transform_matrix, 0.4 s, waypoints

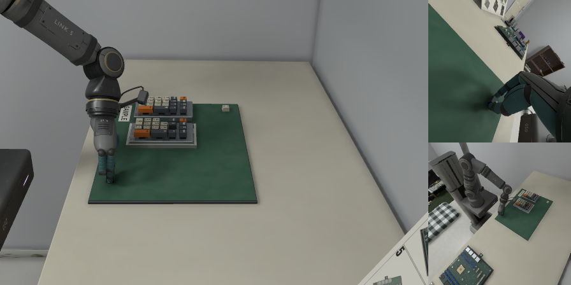R 374 18 23, 0 0 -100, 1 -100 0, 6, tips 13 25 105, 13 50 106, 5 37 62. Base. Camera 520 -911 607, 5 87 -48, 100 -4 3
matrix: 1.000 0.011 0.002 0.374 0.011 -1.000 0.000 0.018 0.002 0.000 -1.000 0.023; gripper: 0.006; thumb: 0.013 0.025 0.105; index: 0.013 0.050 0.106; middle: 0.005 0.037 0.062
base: 0.000 0.000 0.000

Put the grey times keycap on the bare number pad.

matrix: 0.985 0.175 0.002 0.380 0.175 -0.985 -0.001 0.027 0.002 0.001 -1.000 0.047; gripper: 0.000; thumb: 0.014 0.038 0.101; index: 0.015 0.040 0.102; middle: 0.005 0.037 0.058
